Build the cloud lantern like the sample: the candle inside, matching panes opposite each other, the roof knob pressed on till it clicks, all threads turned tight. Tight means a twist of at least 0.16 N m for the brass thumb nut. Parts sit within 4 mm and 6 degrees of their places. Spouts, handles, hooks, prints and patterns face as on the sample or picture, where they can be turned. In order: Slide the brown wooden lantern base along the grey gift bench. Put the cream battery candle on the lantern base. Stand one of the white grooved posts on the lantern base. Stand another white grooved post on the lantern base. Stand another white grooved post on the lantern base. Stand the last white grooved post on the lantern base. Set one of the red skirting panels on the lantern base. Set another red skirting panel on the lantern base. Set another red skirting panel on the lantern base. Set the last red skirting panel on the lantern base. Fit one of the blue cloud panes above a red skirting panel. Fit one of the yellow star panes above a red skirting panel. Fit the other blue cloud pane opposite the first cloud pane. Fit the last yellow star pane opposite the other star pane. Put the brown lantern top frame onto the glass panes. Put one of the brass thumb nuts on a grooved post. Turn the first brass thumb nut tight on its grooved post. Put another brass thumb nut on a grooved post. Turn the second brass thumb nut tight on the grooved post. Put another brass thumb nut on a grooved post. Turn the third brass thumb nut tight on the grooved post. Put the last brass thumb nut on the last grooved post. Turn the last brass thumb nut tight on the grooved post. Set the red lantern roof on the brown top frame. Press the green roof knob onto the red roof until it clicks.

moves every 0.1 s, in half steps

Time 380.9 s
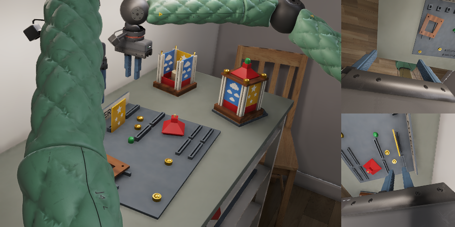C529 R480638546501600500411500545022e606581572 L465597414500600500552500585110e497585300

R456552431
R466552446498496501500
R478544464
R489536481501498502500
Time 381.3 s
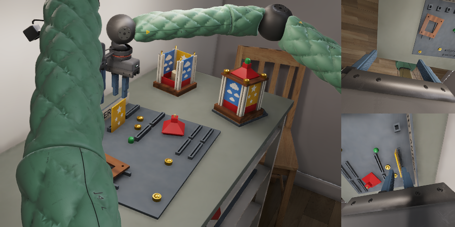C529 R472650535500600500410500543022e596586567 L465597415500600500552500585110e497585300

R498522494501498502500
R504508499
hold
R503498501
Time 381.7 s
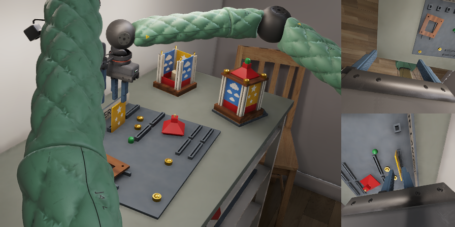C529 R472652535500600500409500542022e596588567 L466597415500600500552500585110e497585300

hold
hold
hold
R504496502
R505496504
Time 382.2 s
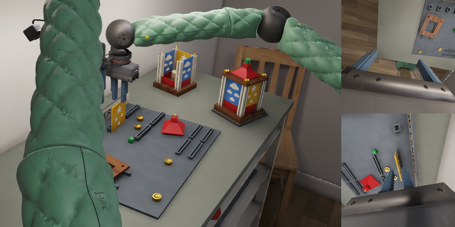C529 R472652535500600500409500542022e596588567 L465597415500600500552500585110e497585300

hold
hold
hold
R503504501
R503514501
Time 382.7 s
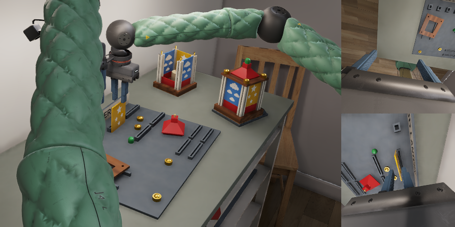C529 R472653535500600500409500542022e596588567 L465597414500600500552500585110e497585300

R503530501
R503540501
R503544501e481528493
R503542501e481528493
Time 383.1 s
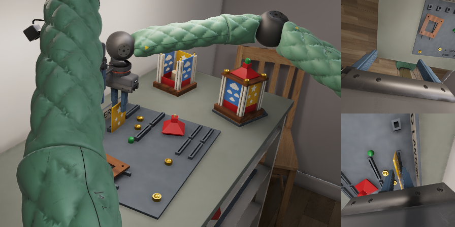C529 R472662535500600500409500542022e595592568 L465597415500600500552500585110e497585300

R504532499e481526493
R506520501
R503506501
hold
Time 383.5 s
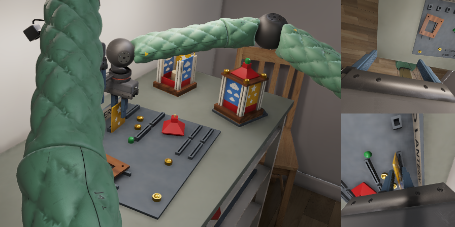C529 R472667535500600500409500542022e595594568 L465597415500600500552500585110e497585300

hold
R503496501500500500478
hold
hold
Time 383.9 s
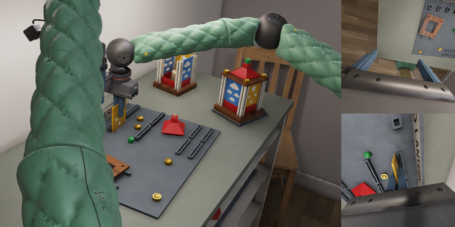C529 R472666535500600500409500542003e594594568 L465597415500600500552500585110e497585300

hold
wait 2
R503488501
R504476502
R504456507500508500500
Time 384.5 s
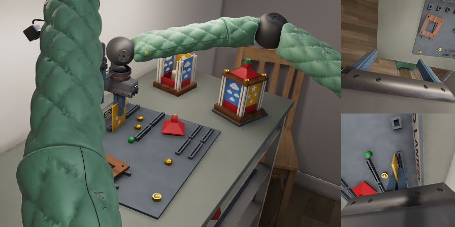C529 R472664535500600500409500542003e595593568 L465597415500600500552500585110e497585300

R507442510500516500500
R513436520500524500500
R519432531502530499500
R522438540502534499500
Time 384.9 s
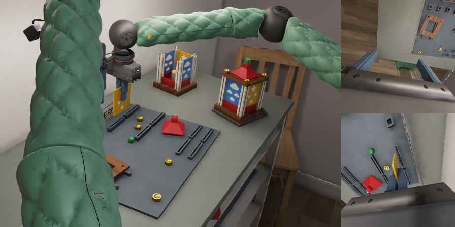C529 R474651540500600501418500557003e598587569 L465597414500600500552500585110e497585300

R526446545502536499500e510480500
R529450553502536499500e514480503
R529452557502536499500e514482503
R531456556502536499500
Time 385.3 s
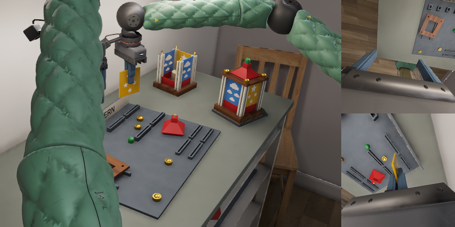C529 R480641551502600501436500577003e605581571 L465597415500600500552500585110e497585300

R533460560502536499500
R533462562501536497500
R531466561501536497500
R531466561502536499500
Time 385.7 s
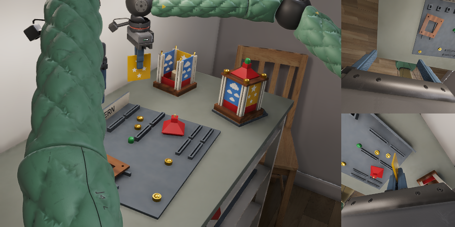C529 R486633564504600501460500592003e612577574 L465597415500600500552500585110e497585300

R534468561502534499500
R537470565501536497500
R535472563499536498500e509496503
R534472564500536500500
